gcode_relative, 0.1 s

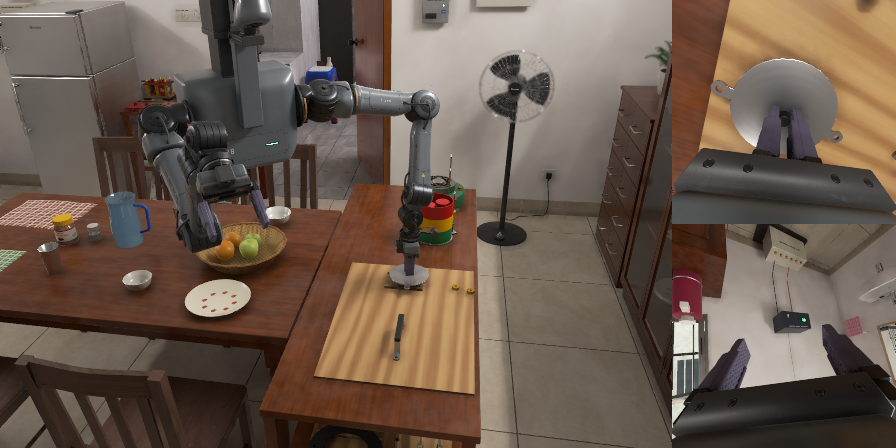R 674 -225 621, 78 0 -62, 0 100 0, 94. L 209 473 57, 0 0 -100, 92 -38 0, 14. Base. Camera 1670 -490 1144, -80 38 -46, 44 90 -3

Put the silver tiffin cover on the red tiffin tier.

T2 G91 G1 X-0.7 Y2.0 Z22.2 A0.0 B0.0 C0.0 S0.0
